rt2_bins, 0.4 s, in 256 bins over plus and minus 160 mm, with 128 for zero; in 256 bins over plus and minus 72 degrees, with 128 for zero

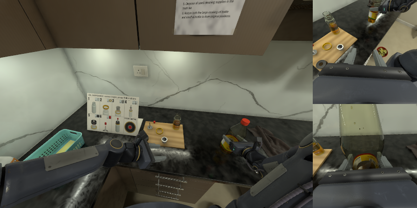R 438 -485 130, 94 -6 -34, -7 -100 1, 74. L 316 -32 210, 29 -76 -58, -93 -37 2, 52. Base. Camera 59 -5 679, 80 -3 -59, -4 -100 0

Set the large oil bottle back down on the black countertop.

0 128 128 120 128 128 128 90 128 128 128 128 128 128 134 128 128 128
